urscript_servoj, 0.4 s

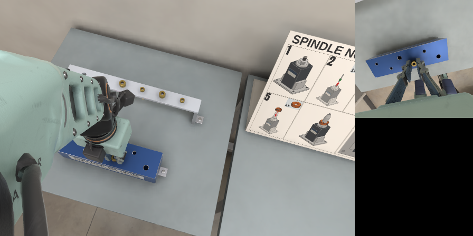R joints -11 31 16 121 -16 30 25, 402 172 82, 0 0 -100, 24 -97 0, 16. Torso joints 382. Base. Camera 299 -10 703, 39 15 -91, 49 -87 7
servoj([-0.1964, 0.5410, 0.2767, 2.1094, -0.2832, 0.5269, 0.4387])
rq_move(225)
set_torso([0.382])
set_base([0.000, 0.000, 0.0000])

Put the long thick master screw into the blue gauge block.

servoj([-0.1932, 0.5416, 0.2771, 2.1098, -0.2826, 0.5270, 0.4354])
rq_move(200)
